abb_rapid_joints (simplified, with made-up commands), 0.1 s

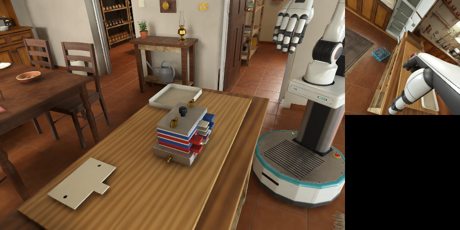R joints -2 -17 107 -4 65 -40, 524 76 318, 0 0 -100, 94 34 0, 136, tips 21 -16 175, 30 148 177, 6 149 178, -18 150 173, -40 147 146. Torso joints 461. Base. Camera 1443 608 566, -43 -74 -52, -85 53 -5
MoveAbsJ [-1.7,-16.5,106.7,-4.3,64.6,-39.9], v10, fine, tool0;
g_MoveTo 136.3;
Set_thumb [21.3,-15.6,175.3];
Set_index [29.9,148.5,177.0];
Set_middle [5.7,149.2,177.9];
Set_ring [-17.8,149.7,172.7];
Set_little [-39.9,147.0,145.9];
Set_torso [460.8];
Set_base [0.0,0.0,0.0];

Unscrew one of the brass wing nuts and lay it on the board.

MoveAbsJ [-1.8,-16.5,106.7,-4.5,64.7,-39.8], v80, fine, tool0;
Set_thumb [21.2,-15.5,175.3];
Set_index [29.9,148.4,177.0];
Set_base [4.5,59.5,-7.4];
